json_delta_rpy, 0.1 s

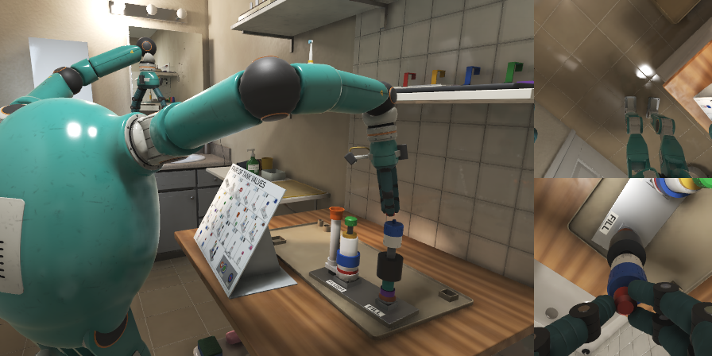R 169 -706 254, -1 -18 -98, 100 2 -1, 8, tips 0 -14 145, 12 12 147, -12 11 147. L 493 193 441, 0 0 -100, 0 -100 0, 126, tips 0 75 145, 12 -74 147, -12 -74 147. Base. Camera -588 -706 463, 91 35 -21, 36 -93 1

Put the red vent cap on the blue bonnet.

{"right": {"position": {"x": 0.5, "y": -2.7, "z": -1.7}, "rotation": {"roll": 1.6, "pitch": -0.7, "yaw": 0.0}, "grip": 0.00}}
